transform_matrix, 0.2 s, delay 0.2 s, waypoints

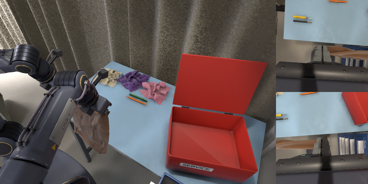R 317 -120 347, 38 0 -92, 2 -100 0, 2. L 316 79 347, 38 0 -92, 1 -100 0, 2. Base. Camera 43 -451 868, 58 38 -72, 54 -84 0
right matrix: 0.923 0.016 0.385 0.317 0.015 -1.000 0.005 -0.120 0.385 0.002 -0.923 0.347; gripper: 0.002
left matrix: 0.924 0.010 0.382 0.316 0.010 -1.000 0.000 0.079 0.382 0.004 -0.924 0.347; gripper: 0.002
base: 0.000 0.000 0.000

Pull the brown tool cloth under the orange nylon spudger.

right matrix: 0.929 0.014 0.369 0.321 0.012 -1.000 0.006 -0.120 0.370 -0.001 -0.929 0.345; gripper: 0.000
left matrix: 0.927 0.011 0.374 0.320 0.010 -1.000 0.003 0.079 0.374 0.001 -0.927 0.345; gripper: 0.003
base: 0.001 0.000 0.000
